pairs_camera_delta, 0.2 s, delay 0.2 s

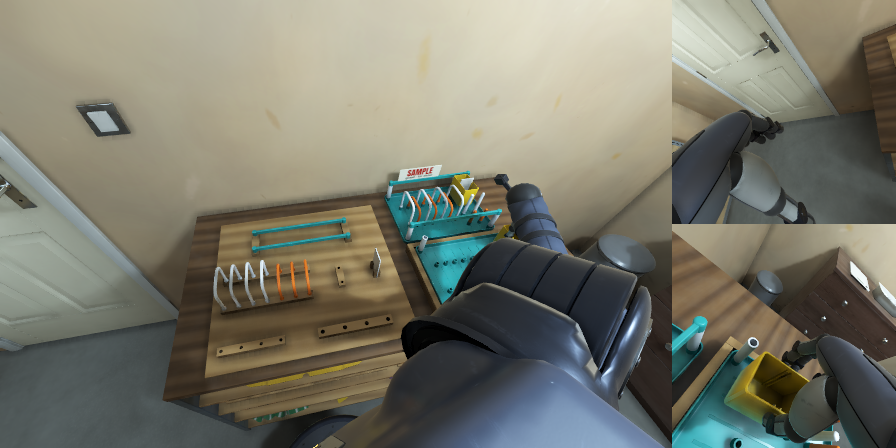R 547 40 825, 1 66 75, 98 -15 12, 52, tips 15 13 124, 23 81 125, 6 80 125, -10 38 62, -21 40 54. L -464 240 227, 0 66 75, 66 56 -50, 96, tips 15 12 123, 21 -106 124, 4 -106 125, -13 -107 122, -28 -104 102. Base. Head -41 49. Camera 758, 0 -66 -75

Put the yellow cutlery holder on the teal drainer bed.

R: position x=+1 y=+2 z=+2 rotation rx=-0.1 ry=+0.0 rz=+0.0 grip=+4 thumb thumb_x=+0 thumb_y=-3 thumb_z=+0 index index_x=+0 index_y=+3 index_z=+0 middle middle_x=+0 middle_y=+3 middle_z=+0 ring ring_x=+0 ring_y=+0 ring_z=+0 little little_x=+0 little_y=+0 little_z=+1 | L: position x=+1 y=-1 z=+0 | base forward=+0 left=+0 turn_left=+0.0
